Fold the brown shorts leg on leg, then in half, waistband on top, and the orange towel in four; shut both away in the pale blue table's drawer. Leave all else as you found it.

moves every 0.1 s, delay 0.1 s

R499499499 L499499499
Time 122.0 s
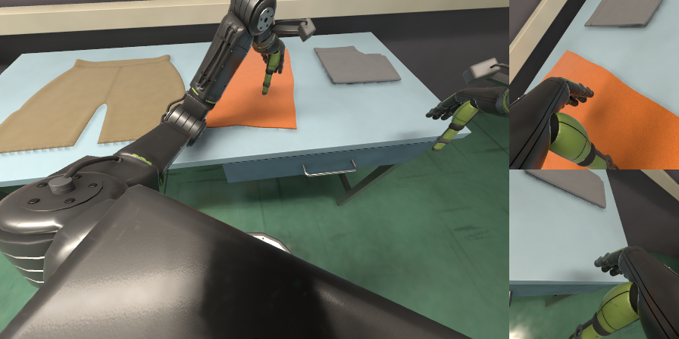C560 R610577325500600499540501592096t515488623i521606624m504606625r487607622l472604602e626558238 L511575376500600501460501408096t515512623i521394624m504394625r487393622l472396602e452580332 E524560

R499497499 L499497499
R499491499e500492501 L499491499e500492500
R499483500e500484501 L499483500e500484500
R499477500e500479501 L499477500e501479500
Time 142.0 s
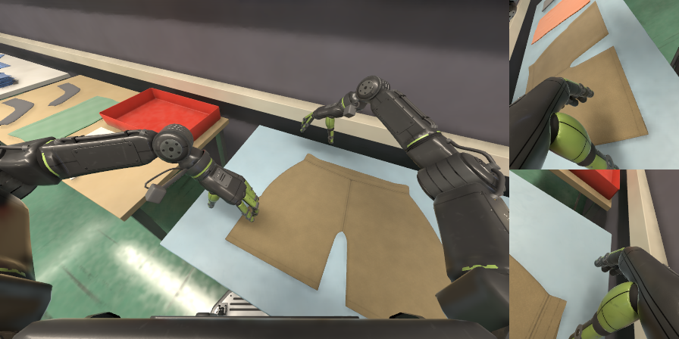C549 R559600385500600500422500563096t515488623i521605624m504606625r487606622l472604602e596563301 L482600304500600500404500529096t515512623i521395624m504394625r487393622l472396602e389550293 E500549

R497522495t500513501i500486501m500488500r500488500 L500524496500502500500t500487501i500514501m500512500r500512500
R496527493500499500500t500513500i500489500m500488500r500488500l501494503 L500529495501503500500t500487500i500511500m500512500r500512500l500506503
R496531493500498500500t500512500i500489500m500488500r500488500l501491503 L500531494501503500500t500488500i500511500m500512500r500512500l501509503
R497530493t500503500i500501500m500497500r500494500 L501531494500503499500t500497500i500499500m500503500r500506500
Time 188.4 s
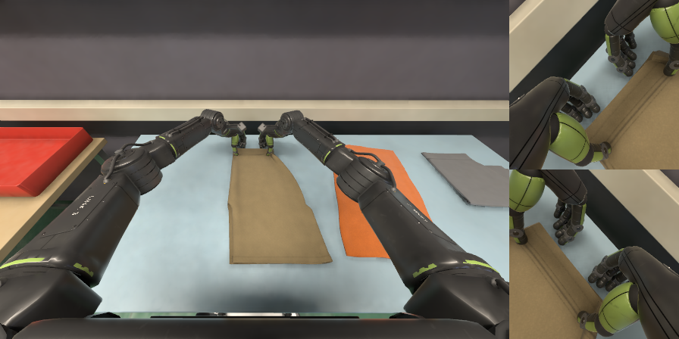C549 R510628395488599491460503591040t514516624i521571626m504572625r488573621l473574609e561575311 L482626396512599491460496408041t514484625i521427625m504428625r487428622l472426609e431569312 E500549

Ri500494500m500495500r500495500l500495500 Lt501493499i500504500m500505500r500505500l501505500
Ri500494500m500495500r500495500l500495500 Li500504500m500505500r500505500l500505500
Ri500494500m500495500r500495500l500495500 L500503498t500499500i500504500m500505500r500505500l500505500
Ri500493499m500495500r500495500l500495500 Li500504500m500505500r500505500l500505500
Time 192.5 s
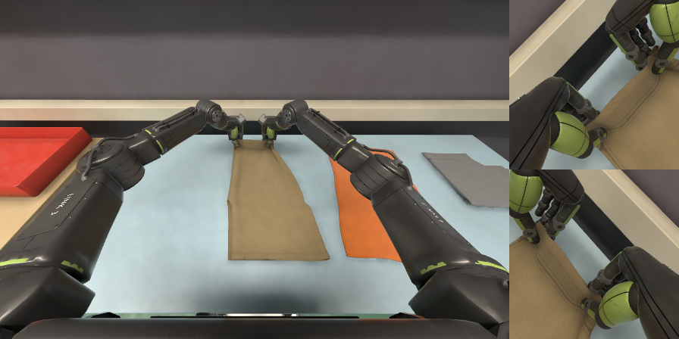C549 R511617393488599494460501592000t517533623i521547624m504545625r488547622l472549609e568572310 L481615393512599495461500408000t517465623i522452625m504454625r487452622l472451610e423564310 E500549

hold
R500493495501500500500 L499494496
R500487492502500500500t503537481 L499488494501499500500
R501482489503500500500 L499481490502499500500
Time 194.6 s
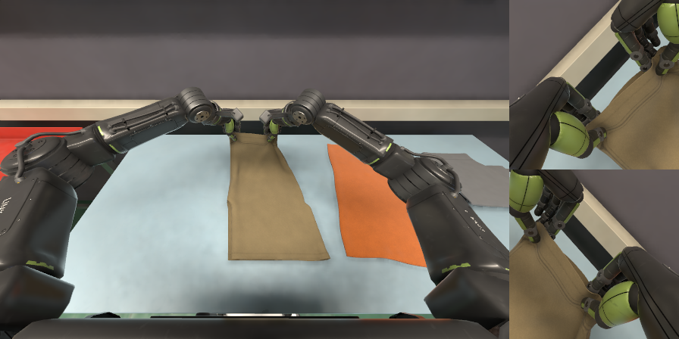C549 R511594375488599511461485591000t517534623i521547625m504545625r488547622l472549609e587569304 L481593376512599510463514408000t517465623i522452625m504454625r487452622l472451610e403556303 E500549

B475500500
B461500500
B450500500
B443500500
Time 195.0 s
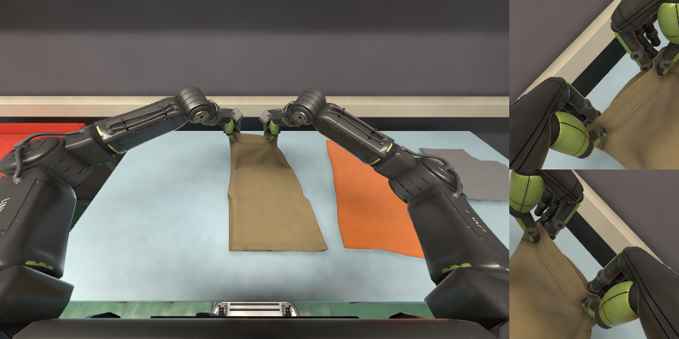C549 R511595373488599510461486591000t517534623i521547625m504545625r488547622l472549609e587569302 L481593374512599510463514408000t517465623i522452625m504454625r487452622l472451610e403555300 E500549

L500498498 B441500500
B443500500
B447500500
B455500500
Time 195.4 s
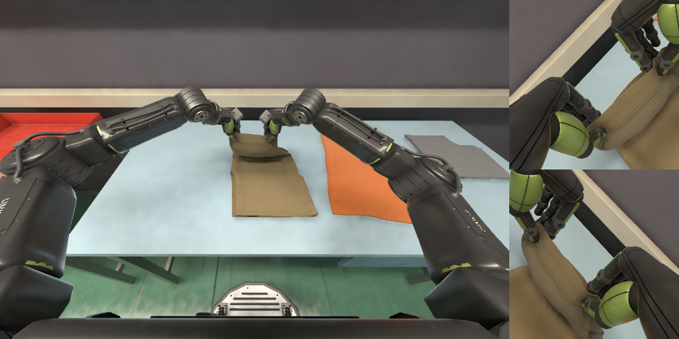C549 R511594375488599511461485591000t517534623i521547625m504546625r488547622l472549609e587569305 L481592376512599511463515408000t517465623i522452625m504454625r487452622l472451610e403556304 E500549

B466500500
B480500500
hold
hold
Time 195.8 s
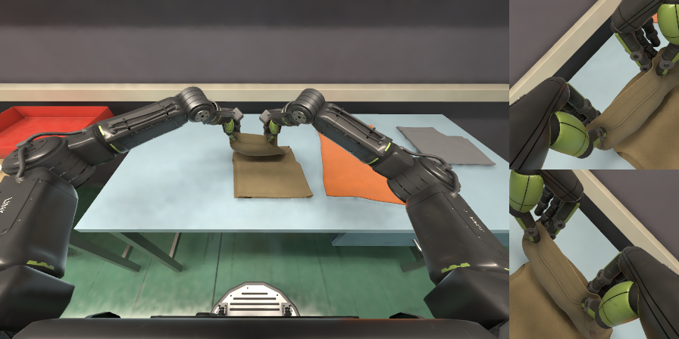C548 R511594376488599511461485591000t517534623i521547625m504545625r488547622l472549609e586570307 L481592377512599511463515408000t517465623i522452625m504454625r487452622l472451610e404556306 E500549

B500500500
R500499498 L500499498
R500498489502500500500 L500498489502500500500
R501500485504501500500 L500500485504499500500
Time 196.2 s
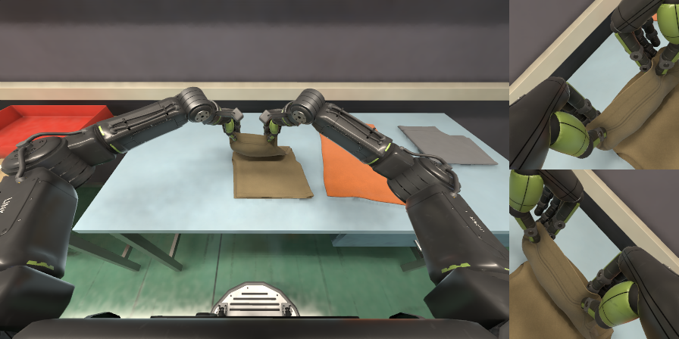C549 R511595375488599510461486591000t517534623i521547625m504545625r488547622l472549609e587569303 L481594375512599510463514408000t517465623i522452625m504454625r487452622l472451610e404556302 E500549

R501506483505501500500 L501505483506499500500
R501509482506501500500 L501508481506499500500
R501510480506501500500 L501510479507499501500
R501510479506501500500 L500510478507500501500
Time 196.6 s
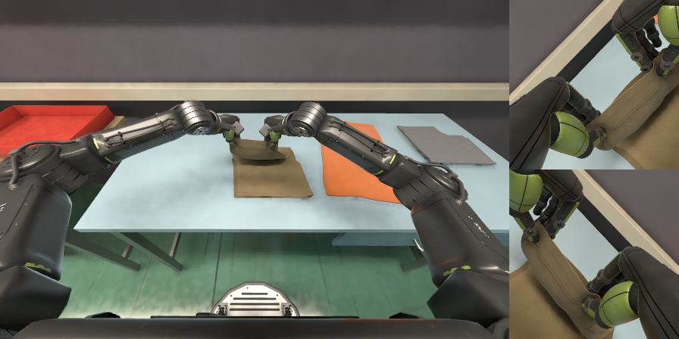C549 R511597369488598518463478590000t517534623i521547625m504546625r488547622l472549609e591573301 L481595369512598518464521409000t517465623i522452625m504454625r487452622l472451610e399559301 E500549

R500510478507501500500 L500510478507500500500
R500510479507501500500 L500511479507499500500
R500512480507501500500 L501512479507499500500
R500513480507501500500 L500512480507499500500e495512492
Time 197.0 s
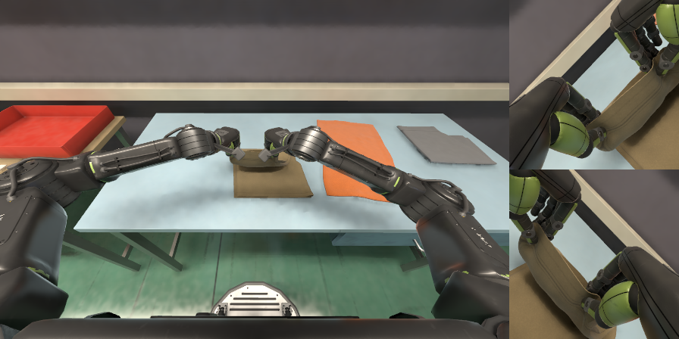C549 R511602360488595530464468588000t517534623i521547625m504546625r488547622l472549609e596581294 L481601360511595530465532412000t517464623i522451625m504454625r487452622l472451610e395566295 E500549

R500513481507501500500 L500513481507499500500
R501514482507501500500 L501514481507499500500
R501515482507500500500 L500515483506499501500
R500516484506500500500e504513487 L500516484506500501500
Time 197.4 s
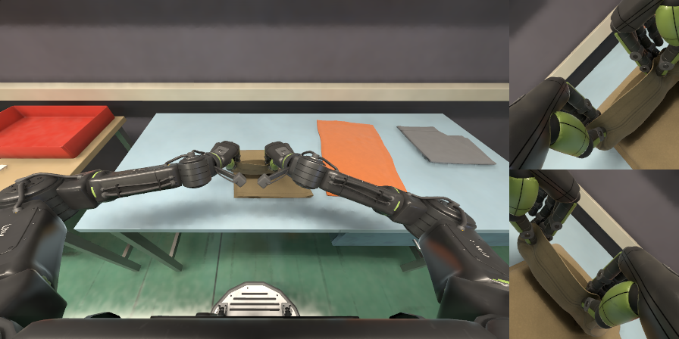C549 R511608353488591539465460585000t517534623i521547625m504546625r488547622l472549609e598587290 L482607353511591539467541415000t517464623i522451625m504454625r487452622l472451610e393571292 E500549

R500517486506501500500e502513488 L500518485506499500500
R500517487505501500500e501513488 L500518487505499500500
R500514490504501500500 L501514490504500500500
R500510493503500500500 L500509493503500500500
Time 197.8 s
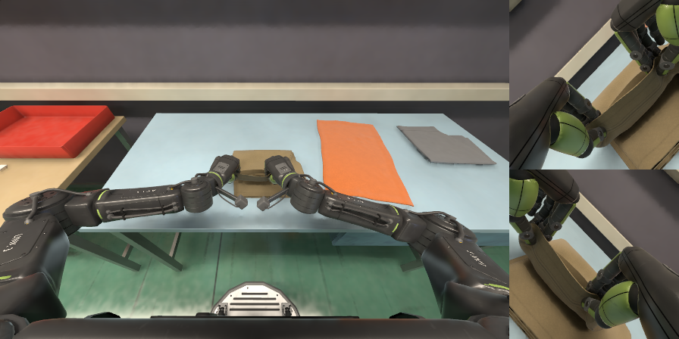C549 R511615347489587547466452581000t517535623i521547625m504546625r488547622l472549609e599593284 L481614347510588547467548418000t517464623i522451625m504454625r487452622l472451610e393579289 E500549

R500505496 L500505495
L500501498
hold
hold
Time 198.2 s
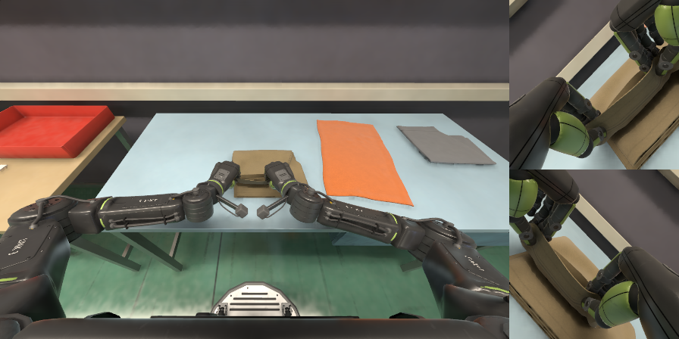C549 R511618346488586549466450580000t517535623i521547625m504546625r488547622l472549609e599595282 L482617346510586550468550420000t517464623i522451625m504454625r487452622l472451610e393582287 E500549

hold
R500500498
R500501496502501500500 L500500497502500500500
R500502494504501500500 L500502494504499500500
R500505493506501499500 L500505492506499500500
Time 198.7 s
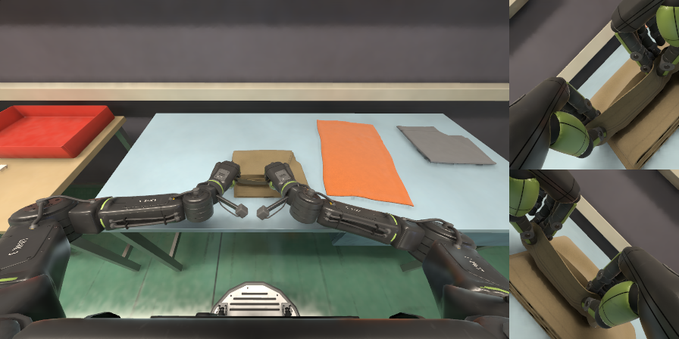C549 R511618345489586550466449579000t517535623i521547625m504546625r488547622l472549609e599595281 L482617345510586550467551420000t517464623i522451625m504454625r487452622l472451610e393582287 E500549

R500507492507502499500 L500507491507499500500
R500505492507501500500 L500506492507499500500
R500503493505501500500 L500503494505500501500
L500501496
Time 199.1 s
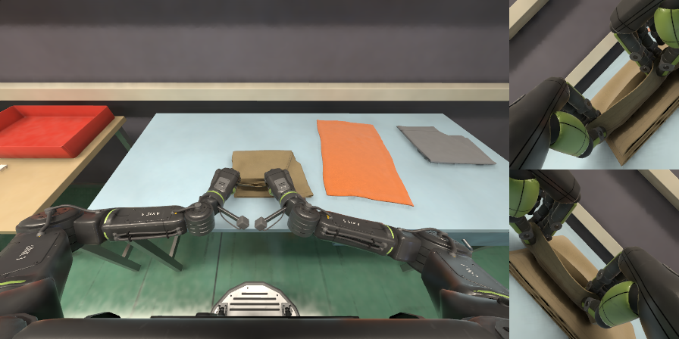C549 R511621343490580559467442574000t517535623i521547625m504546625r488547622l472549609e599600277 L482619343510580559469558425000t517464623i522451625m504454625r487452622l472451610e393587284 E500549

R500500499501500500500 L500500498501500500500
hold
hold
hold
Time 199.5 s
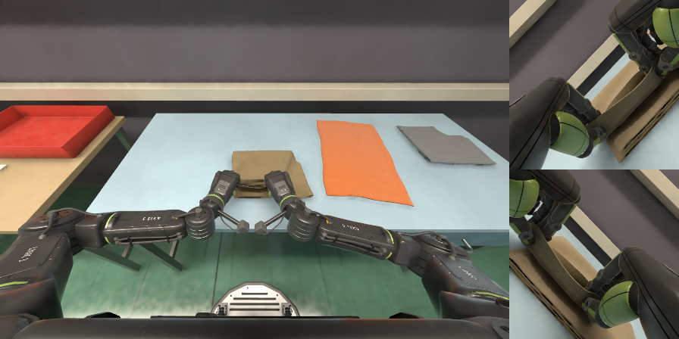C549 R511621342491579561467440573000t517535623i521547625m504546625r488547622l472549609e598601276 L482620342509579560468560426000t517464623i522451625m504454625r487452622l472451610e393588283 E500549

hold
hold
R501500499 L500500500
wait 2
R500499500
hold
R500499498499500500500t503533484i497481490m501492494r500502500l500502500 L499499498499500500500t503468484i496521489m501508494r500499500l500499500
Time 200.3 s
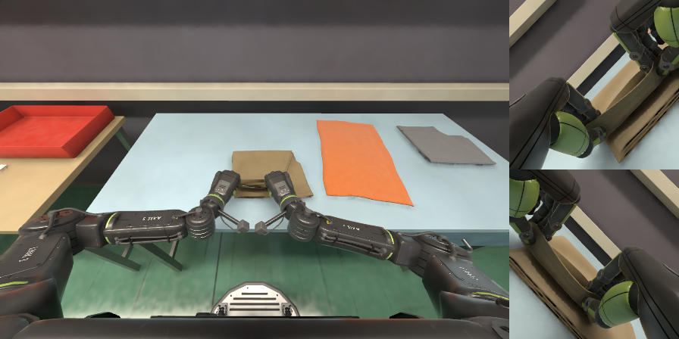C549 R511622342491579560467440573000t517535623i521547625m504546625r488547622l472549609e599601276 L482620342509579560468560426000t517464623i522451625m504454625r487452622l472451610e393588283 E500549

R500499495498500501500t500518493i499496497m500504498r499508500l499505500 L499499495498500500500t501483493i498504497m500496498r500492500l500494500e499496502
R500499493497499501500t498498500i500513500m499516500r499518500l499516501 L500499492497500500500t499503500i499488500m499484500r499485500l499485500
R500500490495499500500t498491502i499514500m499521502r500515500l500518500 L500499489495500500500t498510502i499483500m499481500r500484500l500482500
R500499488493499500500t498487503i499518500m499516500r501509499l501513500 L500499487493501500500t498514502i500483499m500484500r501489499l500489500
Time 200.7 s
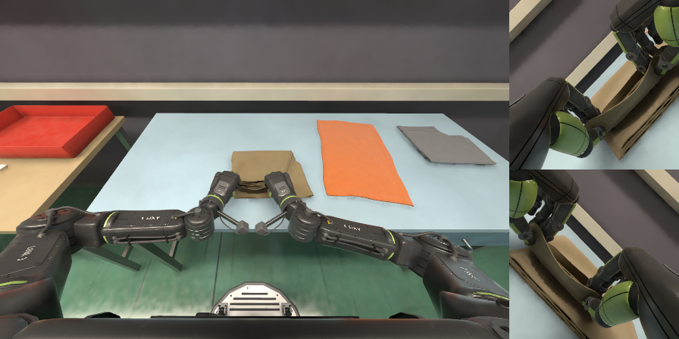C549 R511622340490581557467443575004t516537622i521555625m504557625r487559622l471560610e599600275 L481620340509581557468557424004t516463622i521444625m504443625r486442622l471440610e393587283 E500549

R500500487491499500500t499491501i500512500r501506500l501507499 L500500487491501500500t499510502i500490500m500492500r501493500l501493500
R500501488490499500500t500497500i500505500m500501499e503492506 L500501488490501500500t500503500i500498500m500498500
R500501488489498500500 L500501488489501500500
R500500488489498500500i500499500m500499500 L500500488489501500500t500499500
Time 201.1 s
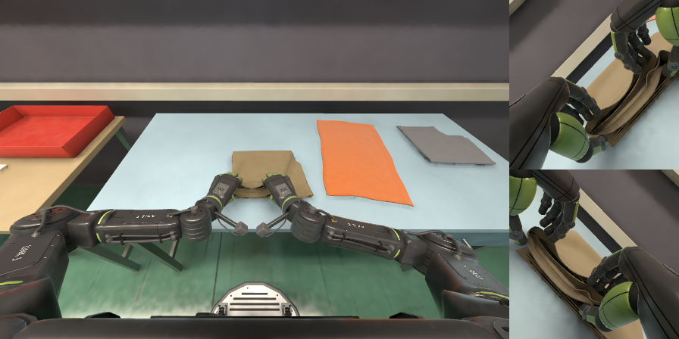C549 R511623334489589545466454582028t515526624i521569625m504568625r488567622l472570609e601597277 L481622334510589545467546417028t515475624i521432625m504432625r487432622l472431610e391584284 E500549

R500499488491499500500t500501500 L500500488491501500500
R501499487492499500500 L500499487492501499500
R501498487492499500500 L499498487492501500500
R502498489493499500500 L499497489493501500500e497491503
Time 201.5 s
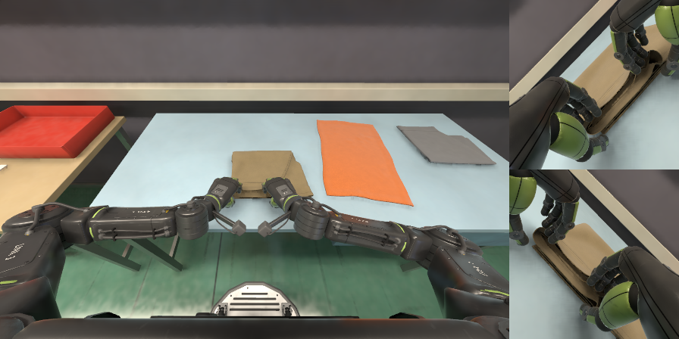C549 R512623328488594532464466587027t515526624i521568625m504568625r488568622l472570609e602596278 L481622328511594532466534412027t515474625i521433625m504432625r487432622l472430610e390582284 E500549

R501498491495499500500 L499497491495501500500
R501498494 L500498494
R500498497
L500499498
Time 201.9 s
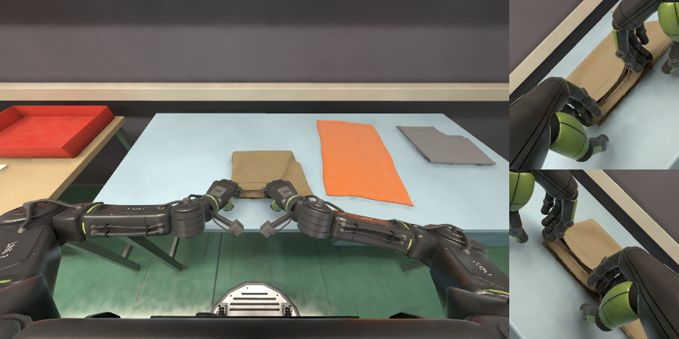C549 R512623325488596526464471589026t515526624i521568625m504568625r488568622l472570609e602595279 L481621325512596526465529411027t515474625i521433625m504432625r487432622l472430610e390580285 E500549

hold
hold
R502487498498500499500t500491500i500508500m500509500r500509500l500509500 L499488499498500501500t500509500i500491500m500491500r500491500l500491500
R504475498496500498500 L497476500496501501500
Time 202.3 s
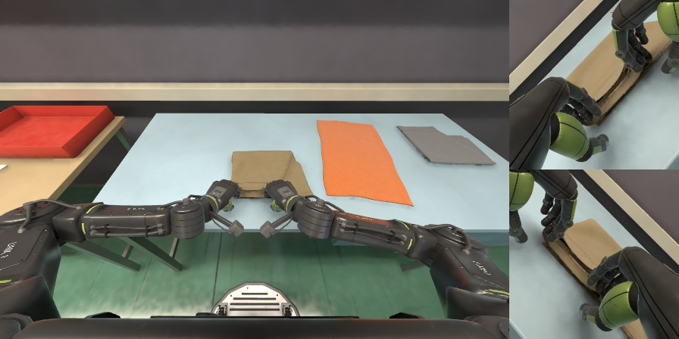C549 R512623325488596526464471589026t515526624i521568625m504568625r488568622l472570609e602595279 L481621325512596526465529411027t515474625i521433625m504432625r487432622l472430610e390580285 E500549

R506469504495500498500 L494469506495500501500t500507500
R509468513494500498500 L492468514493499502500m500498500
R514470526493502498500e503472518 L487470526492498502500e496470509
R519473538493504498500 L483473537493497501500e497471506
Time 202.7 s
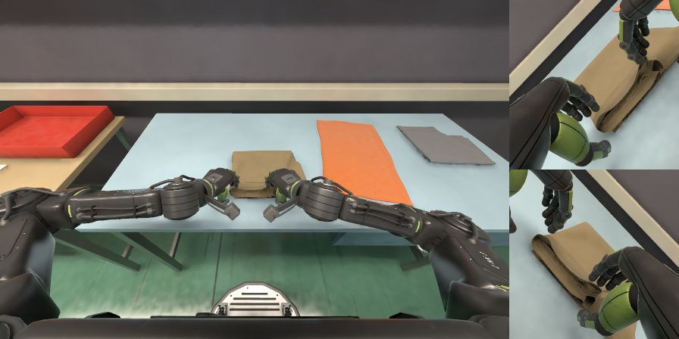C549 R515611328490598519463479590043t515518624i521576625m504576625r488577622l472579609e602588285 L478610328509598519465521409044t515482625i521424625m504424625r487423622l472422610e388572288 E500549

R520476545493504499500 L482477544494496501500
R519480547494504500500 L483481546494495501500
R516485547495505500500 L486485545495495500500
R513490545496505499500 L489489543497496500500
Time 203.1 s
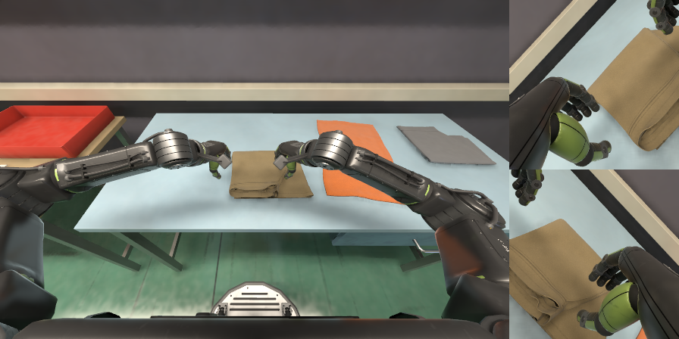C549 R523601346493599509468490594044t515518624i521576625m504576625r488577622l472579609e603577291 L471600346506599508470510405044t515483625i521424625m504424625r487423622l472421610e388562291 E500549

R510493544497505499500 L491494542498496500500
R509495546497505499500 L492497544498495501500e519494517
R508499547498505499500 L494501544497495501500
R507502548498505500500 L496503545498495500500
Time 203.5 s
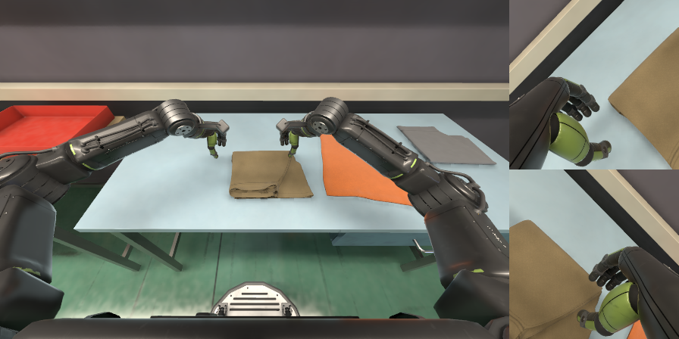C549 R529598369495600502476497597044t515518624i521576625m504576625r488577622l472579609e593572300 L466597368506600503477504403044t515483625i521424625m504424625r487423622l472421610e397559299 E500549

R505506549498505500500 L497507545499494500500
R504509548499505499500 L499510544500495501500
R502509540500505499500 L500510536500496501500
R501507528 L501508525501497500500
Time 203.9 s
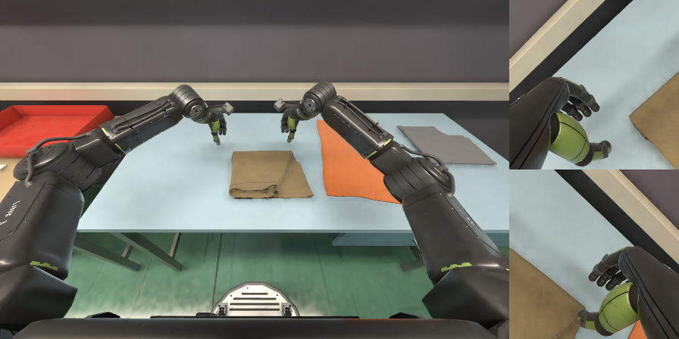C549 R530601388495600498482501598044t515518624i521576625m504577625r488577622l472579609e583570306 L465601386505600500484501401044t515483625i521424625m504424625r487423622l472421610e406559304 E500549

R500504513 L501504512501498500500
R500500502502501500500
hold
hold
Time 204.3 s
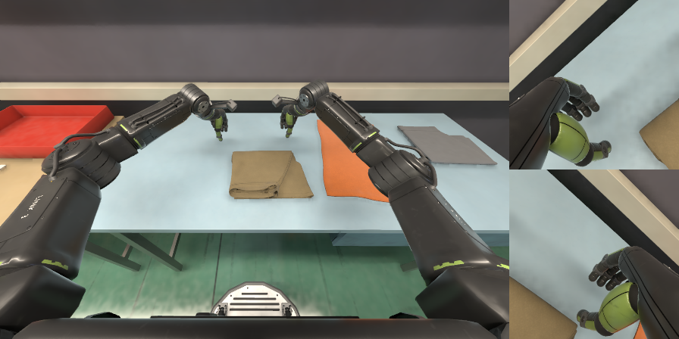C549 R531603396495600498485501599044t515518624i521576625m504577625r488577622l472579609e577568308 L465603393505600500486501401044t515483625i521424625m504424625r487423622l472421610e413560307 E500549

R500500499
Re499496502 B503496499
B507489497
L502499500 B512481495
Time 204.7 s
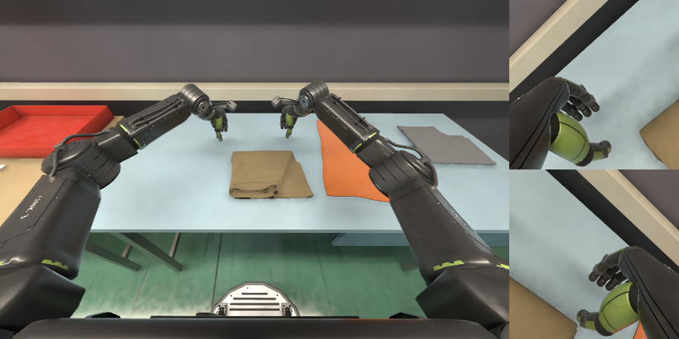C549 R531603396495600499485500599044t515518624i521576625m504577625r488577622l472579609e578568309 L465603393505600501487501401044t515483625i521424625m504424625r487423622l472421610e413560308 E500549

B517474493
B522468491
B526461489
R500499499 B530455487
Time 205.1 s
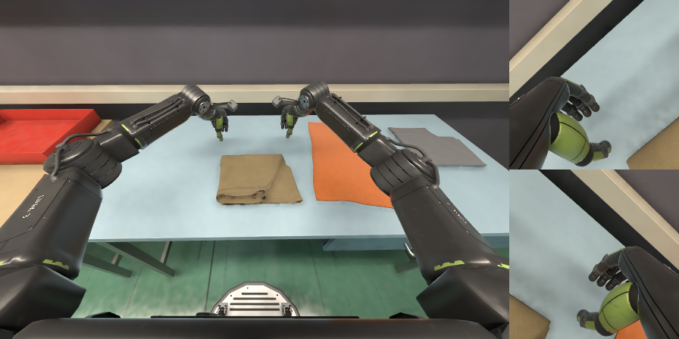C549 R531603396495600499486500599044t515518624i521576625m504577625r488577622l472579609e578568309 L466603393505600500487501401044t515483625i521424625m504424625r487423622l472421610e414560308 E500549

B532451487
B534448486
B535446485
B537444484
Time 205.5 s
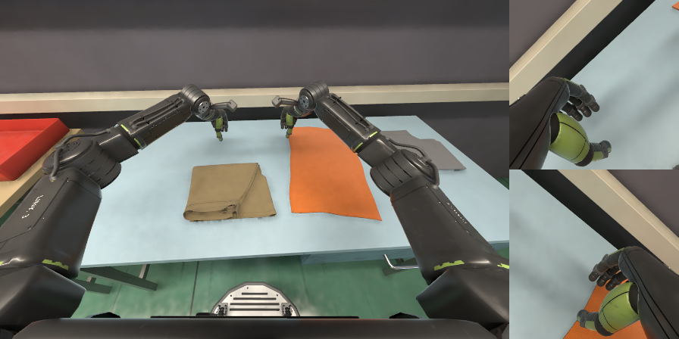C549 R531603396495600499486500599044t515518624i521576625m504577625r488577622l472579609e581568310 L465603393505600500487501401044t515483625i521424625m504424625r487423622l472421610e416560310 E500549

B537443484
L500499499 B537443484
B536445485
B534449486
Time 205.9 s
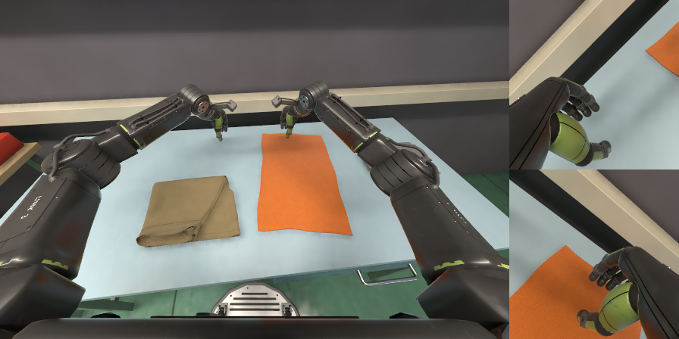C549 R531603396495600499485500599044t515518624i521576625m504577625r488577622l472579609e581568310 L465603393505600500487501401044t515483625i521424625m504424625r487423622l472421610e415560309 E500549

B532452487
B529456488
B525462489
B520469491
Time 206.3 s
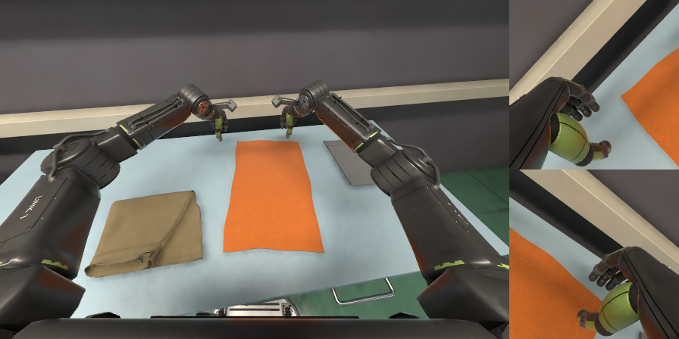C549 R531603396495600499485500599044t515518624i521576625m504577625r488577622l472579609e577568308 L465603393505600500487501401044t515483625i521424625m504424625r487423622l472421610e412560306 E500549

B516476493
R496497497500500499500 B512482495
B507490497
hold
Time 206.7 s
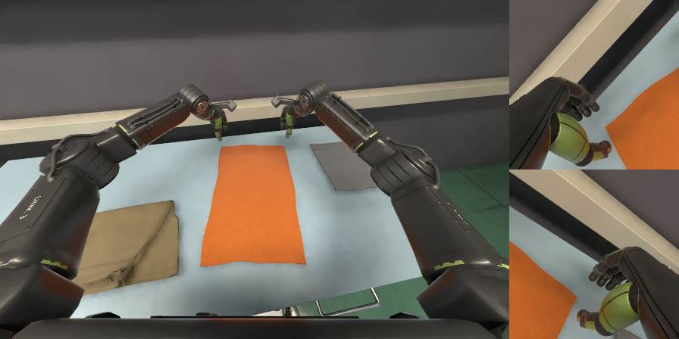C549 R530603395495600499485500599044t515518624i521576625m504577625r488577622l472579609e577567308 L464603392505600500487501401044t515483625i521424625m504424625r487423622l472421610e411560307 E500549

hold
R499498498
hold
hold
